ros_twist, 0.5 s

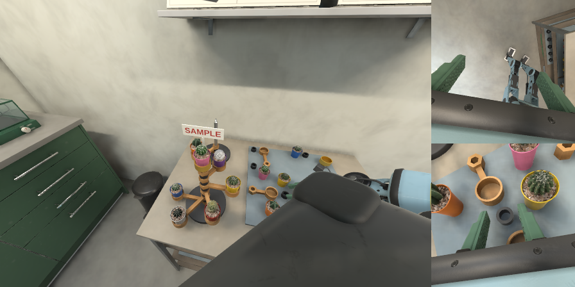R 263 -484 55, 64 37 -68, 50 -86 0, 44. L 334 396 420, 0 0 -100, 26 -97 0, 110. Base. Head -32 40. Camera 150 -45 590, 65 -41 -64, -53 -85 0

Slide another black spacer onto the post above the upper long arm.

right_twist: {linear: {x: 0.011, y: 0.006, z: -0.052}, angular: {x: 0.00, y: 0.00, z: 0.00}}
right_gripper: {position: 0.044}
left_twist: {linear: {x: 0.000, y: 0.000, z: 0.000}, angular: {x: 0.00, y: 0.00, z: 0.00}}
left_gripper: {position: 0.110}
cmd_vel: {linear: {x: 0.000, y: 0.000}, angular: {z: 0.000}}
head: {pan: 0.00, tilt: 0.00}
